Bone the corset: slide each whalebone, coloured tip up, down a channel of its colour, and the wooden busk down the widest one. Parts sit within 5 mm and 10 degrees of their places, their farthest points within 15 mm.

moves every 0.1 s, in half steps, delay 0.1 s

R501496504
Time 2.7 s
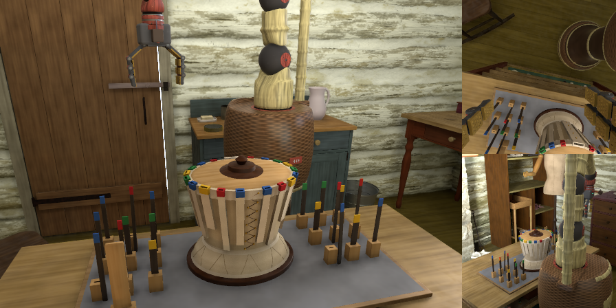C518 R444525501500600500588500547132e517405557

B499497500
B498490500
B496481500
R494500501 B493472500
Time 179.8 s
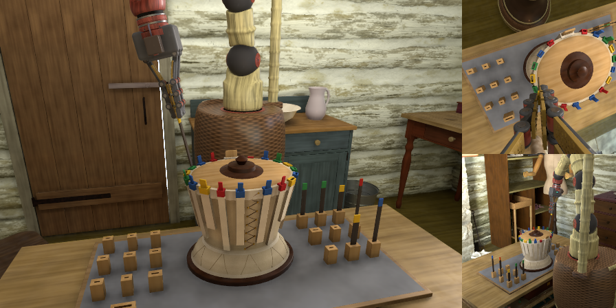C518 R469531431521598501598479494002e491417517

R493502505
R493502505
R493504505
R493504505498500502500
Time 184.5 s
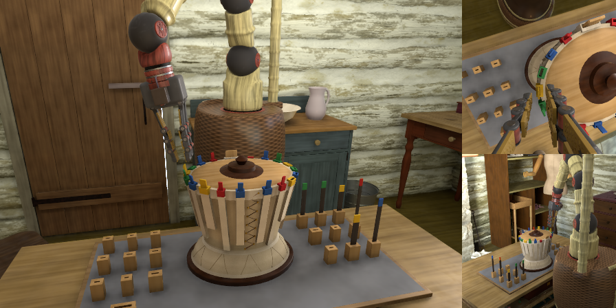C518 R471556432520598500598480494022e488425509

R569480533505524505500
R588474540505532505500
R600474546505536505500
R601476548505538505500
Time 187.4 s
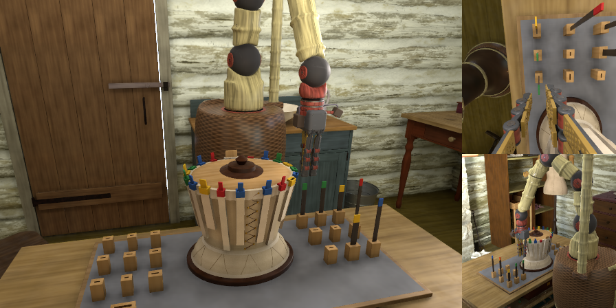C518 R558582470500600500522500402022e536423519

hold
hold
R498504502500500500491
R498514502
R498528502
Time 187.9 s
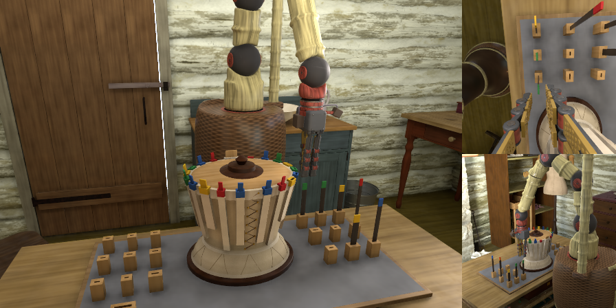C518 R557583470499600500522500402022e536424518

R498536500502500498500
R498534500
R498526502500500498483
R498514502
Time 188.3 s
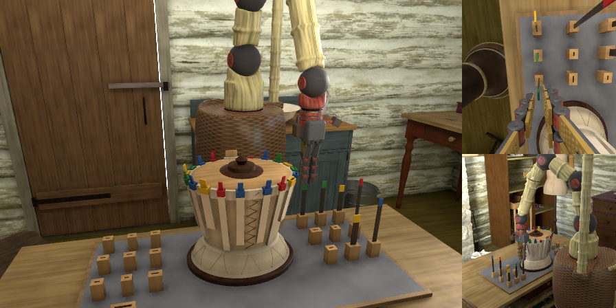C518 R557590469500600501522501402013e538428513

R497506504
hold
hold
hold
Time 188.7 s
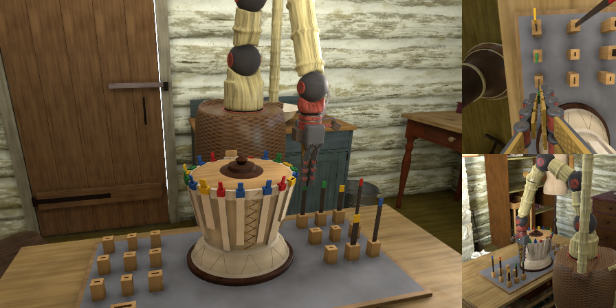C518 R557592469500600501522501402002e538429512

hold
R498496502
R498492502
R498478502
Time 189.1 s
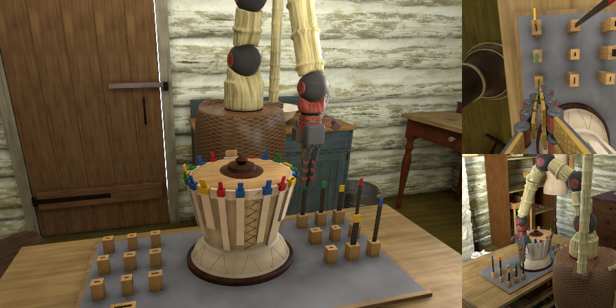C518 R557592469500600501522501402002e538429512

R498460502
R498444502
R496434501500498500500
R490416498500494500500
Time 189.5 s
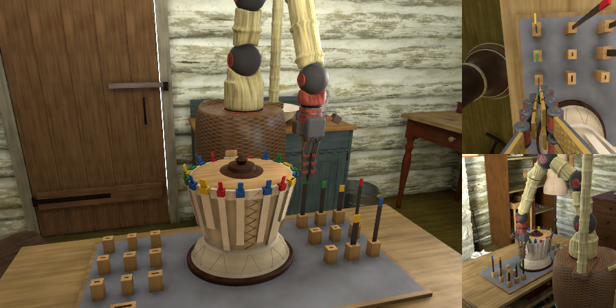C518 R557585469501600500522500402002e536425517

R483402495500490498500
R469392491500484498500
R457392488501480496500
R451392487499476496500
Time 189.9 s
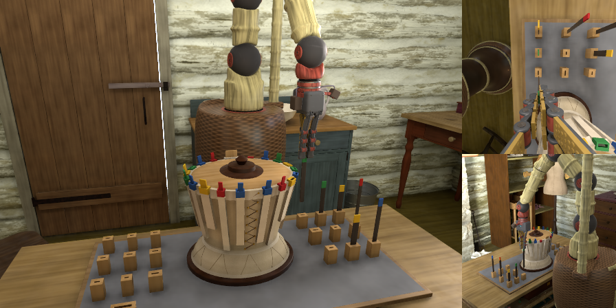C518 R554566468502600500529499404002e529414529

R450392485499474496500
R450390485499474496500
R452392485499474496500
R450394485499474496500
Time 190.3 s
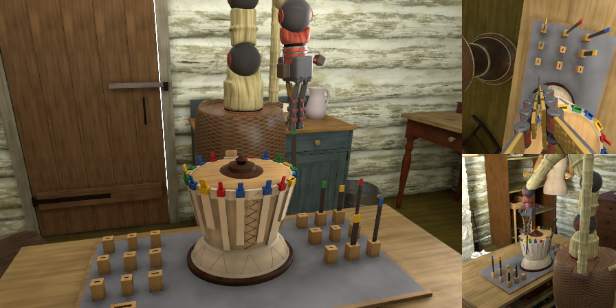C518 R544544466506600499545496411002e520406543

R442400482499474496500
R425416477497474495500
R408440470496472497500
R396466466496472497500
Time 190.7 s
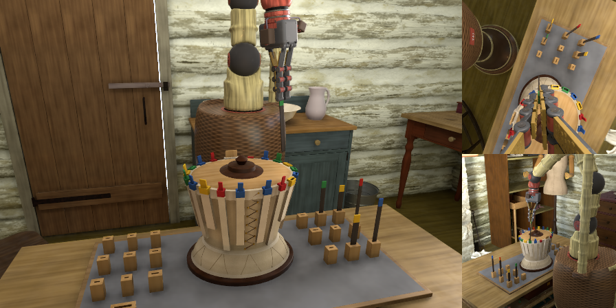C518 R530523461511599498563492422002e514402553

R389486460496474497500
R387496460494476497500
R387498462494476497500
R387498464494476497500
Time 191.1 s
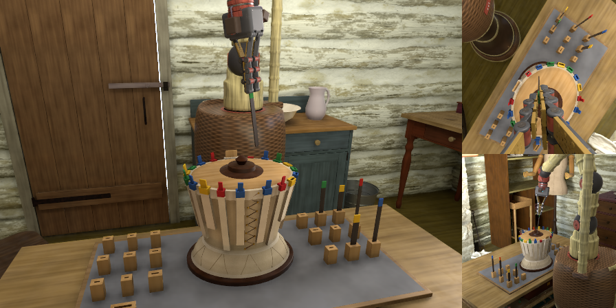C518 R511520454514599497574488434002e511403548

R387498464494476499500
R389498462494476499500
R393500463494476499500
R406506467494478499500
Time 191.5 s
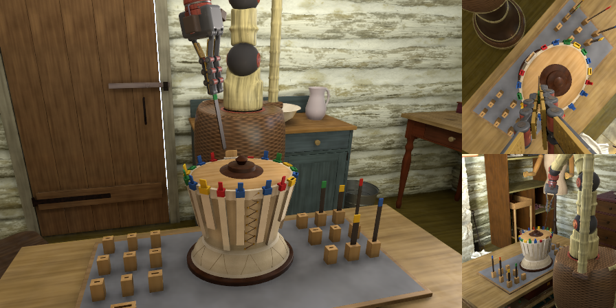C518 R485520445518598497585483450002e501406536

R425514475494484499500
R458524486496490499500
R487528496
R502518502
